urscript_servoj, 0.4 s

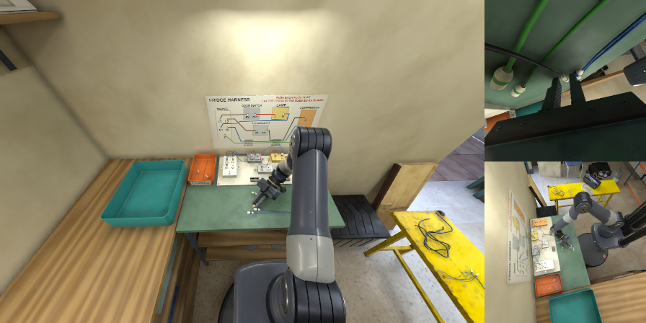R joints 6 64 80 35 81 34, 438 86 17, -49 62 -61, -84 -53 12, 17. Torso joints 480. Base. Head 0 45. Camera 23 153 728, 71 0 -71, 0 -100 0
servoj([0.1089, 1.1159, 1.3897, 0.6107, 1.4065, 0.6020])
rq_move(215)
set_torso([0.480])
set_base([0.000, 0.000, 0.0000])
set_head([0.0001, 0.7862])

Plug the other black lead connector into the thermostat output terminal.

servoj([0.1081, 1.1168, 1.3930, 0.6111, 1.4036, 0.6011])
rq_move(254)
set_head([-0.0028, 0.7863])
